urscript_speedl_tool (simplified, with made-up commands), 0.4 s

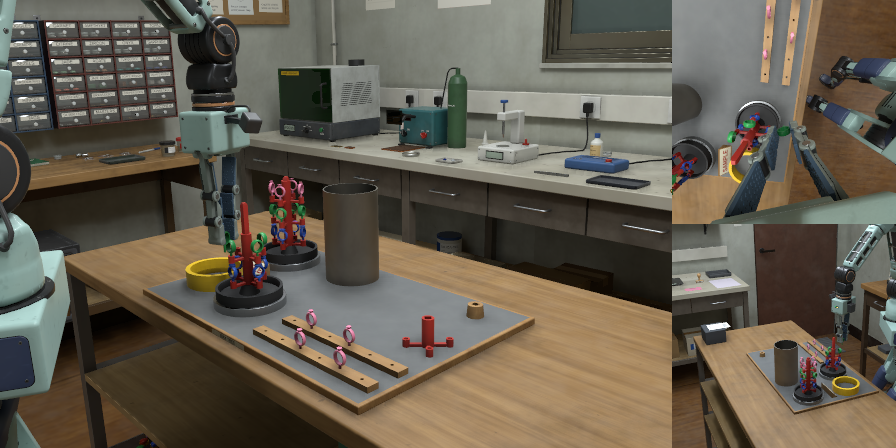R -184 265 985, 0 100 -2, -44 -1 -90, 22. Base. Camera 429, -1 26 97, 100 3 0

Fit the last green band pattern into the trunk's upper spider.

speedl(in_tool([-0.110, -0.120, -0.040, 0.02, -0.01, 0.75]), a=5)
rq_move(217)
set_base([0.000, 0.000, 0.000])
